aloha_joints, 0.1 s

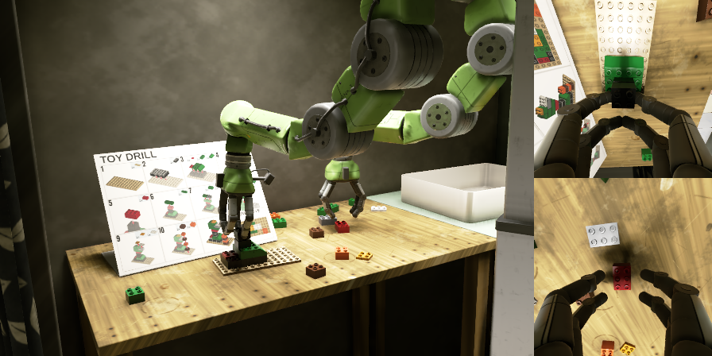R joints 10 -23 49 65 144 112 -88, 425 -258 55, 0 0 -100, -75 -66 0, 48, tips 19 -32 146, 18 32 147, -18 31 146, -18 -32 146. L joints -16 -3 37 62 135 117 125, 504 108 87, 6 10 -99, -86 51 0, 25, tips 18 20 146, 18 -20 146, -18 -6 141, -18 5 142. Torso joints 837. Base. Camera -233 901 427, 61 -77 -20, -79 -62 -4
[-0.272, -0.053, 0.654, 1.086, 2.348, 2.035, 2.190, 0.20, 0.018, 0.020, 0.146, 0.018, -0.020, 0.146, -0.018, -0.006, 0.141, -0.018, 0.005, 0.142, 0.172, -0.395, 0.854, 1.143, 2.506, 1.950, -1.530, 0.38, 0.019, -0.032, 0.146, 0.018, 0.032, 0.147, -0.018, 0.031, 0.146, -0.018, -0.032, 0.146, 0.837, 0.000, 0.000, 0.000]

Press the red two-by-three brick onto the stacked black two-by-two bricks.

[-0.271, -0.044, 0.631, 1.078, 2.363, 2.005, 2.209, 0.08, 0.018, -0.005, 0.134, 0.018, 0.017, 0.127, -0.018, 0.013, 0.130, -0.018, -0.015, 0.130, 0.170, -0.380, 0.832, 1.131, 2.519, 1.924, -1.515, 0.38, 0.019, -0.032, 0.146, 0.018, 0.032, 0.147, -0.018, 0.032, 0.146, -0.018, -0.031, 0.146, 0.837, 0.000, 0.000, 0.000]
